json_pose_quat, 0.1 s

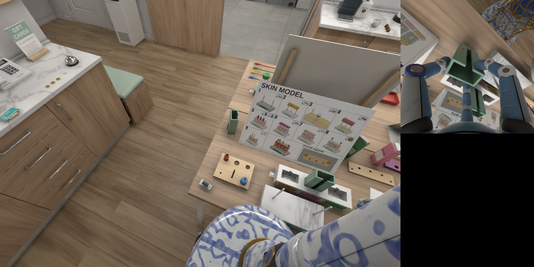R 300 -249 127, 0 -1 -100, -15 99 -1, 47, tips 0 -43 146, 24 14 146, -22 12 146. Base. Camera 6 180 732, 53 24 -81, 41 -91 0
{"arm": {"position": [0.300, -0.249, 0.127], "rotation": [0.001, -0.074, 0.997, -0.006], "gripper": 0.047, "thumb": [0.000, -0.043, 0.146], "index": [0.024, 0.014, 0.146], "middle": [-0.022, 0.012, 0.146]}, "base": [0.000, 0.000, 0.000]}

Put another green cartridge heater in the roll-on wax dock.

{"arm": {"position": [0.320, -0.242, 0.161], "rotation": [0.001, -0.060, 0.998, -0.006], "gripper": 0.032, "thumb": [0.000, -0.024, 0.142], "index": [0.001, 0.001, 0.134], "middle": [0.001, 0.000, 0.134]}}
